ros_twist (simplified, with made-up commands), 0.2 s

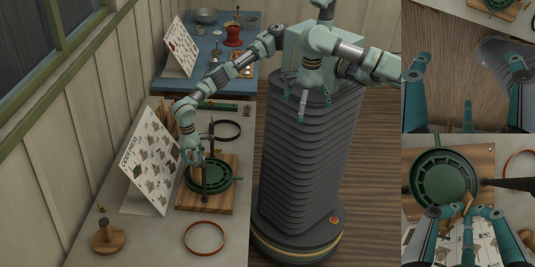R 642 -73 886, -5 20 -98, 99 15 -2, 10, tips 0 -18 146, 5 6 143, -12 7 146. L 399 232 1211, 0 0 -100, 0 -100 0, 142, tips 0 82 147, 71 -41 147, -71 -41 147. Base. Camera 1344 901 1926, -48 -64 -60, -79 62 -2

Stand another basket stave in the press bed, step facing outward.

right_twist: {linear: {x: -0.017, y: -0.043, z: 0.156}, angular: {x: -0.01, y: 0.01, z: 0.18}}
right_gripper: {position: 0.035}
right_thumb: {thumb_x: 0.000, thumb_y: -0.039, thumb_z: 0.000}
right_index: {index_x: 0.073, index_y: 0.030, index_z: 0.014}
right_middle: {middle_x: -0.040, middle_y: 0.022, middle_z: 0.001}
left_twist: {linear: {x: 0.002, y: 0.001, z: -0.001}, angular: {x: 0.00, y: 0.00, z: 0.00}}
left_gripper: {position: 0.142}
left_thumb: {thumb_x: 0.000, thumb_y: 0.000, thumb_z: 0.000}
left_index: {index_x: 0.000, index_y: 0.000, index_z: 0.000}
left_middle: {middle_x: 0.000, middle_y: 0.000, middle_z: 0.000}
cmd_vel: {linear: {x: 0.000, y: 0.000}, angular: {z: 0.00}}
